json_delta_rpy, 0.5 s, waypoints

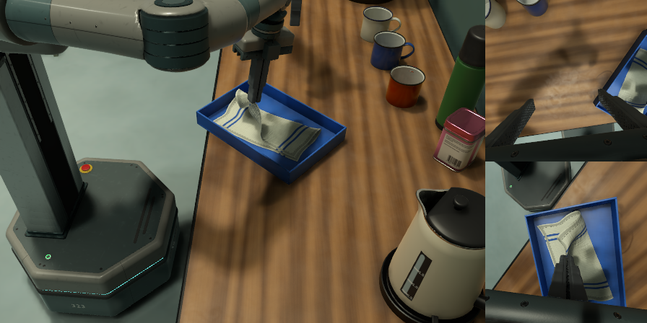R 578 -123 894, -13 -8 -99, 83 53 -15, 2. L 665 128 996, 0 0 -100, 0 -100 0, 128. Camera 633 -1077 1624, -6 71 -70, 100 8 0

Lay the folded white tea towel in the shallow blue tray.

{"right": {"position": {"x": -13.9, "y": -7.4, "z": 12.4}, "rotation": {"roll": 1.8, "pitch": -2.9, "yaw": -0.1}, "grip": 0.47}, "left": {"position": {"x": 0.1, "y": 0.2, "z": -0.1}}}
